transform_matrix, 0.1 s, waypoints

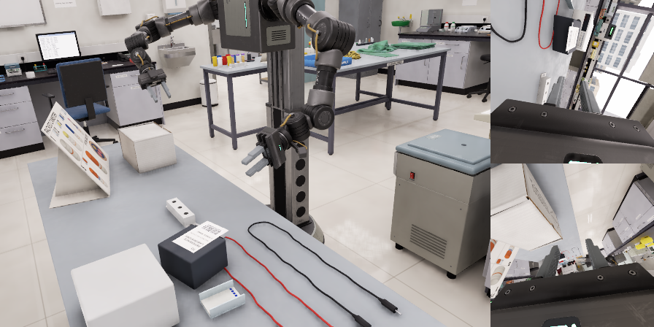R 489 -52 238, -11 69 -71, -99 -2 14, 50. L 499 665 161, 94 18 -31, 30 6 95, 30. Base. Camera 982 1517 580, -45 -81 -38, -86 51 -6
right matrix: -0.085 -0.990 -0.111 0.489 -0.721 -0.016 0.692 -0.052 -0.687 0.139 -0.713 0.238; gripper: 0.050
left matrix: -0.187 0.301 0.935 0.499 0.982 0.057 0.178 0.665 0.000 0.952 -0.306 0.161; gripper: 0.030
base: 0.000 0.000 0.000

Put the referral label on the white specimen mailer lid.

right matrix: -0.081 -0.991 -0.107 0.491 -0.723 -0.016 0.690 -0.052 -0.686 0.133 -0.716 0.237
left matrix: -0.180 0.304 0.935 0.500 0.984 0.052 0.173 0.666 0.004 0.951 -0.308 0.160
base: 0.072 0.002 0.051
